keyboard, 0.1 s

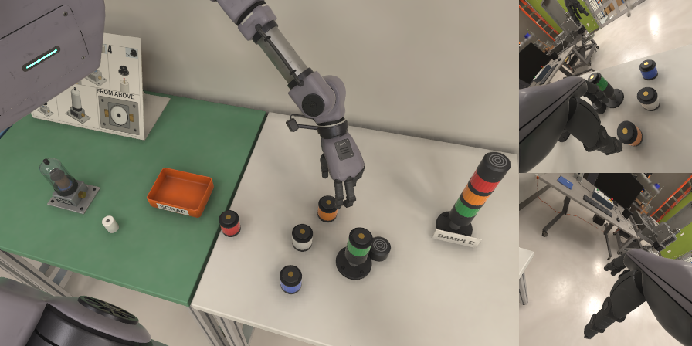R 211 664 -28, 0 100 0, 76 0 -65, 96, tips 15 -12 123, 26 105 124, 5 106 125, -16 106 122, -40 102 103. L 119 771 519, -1 100 0, -34 0 94, 72, tips 15 -3 125, 24 -90 126, 5 -90 125, -11 -40 66, -27 -38 59. Base. Camera 902, -6 80 59, 100 7 0

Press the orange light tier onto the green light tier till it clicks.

L> a1 f13 w2 x1
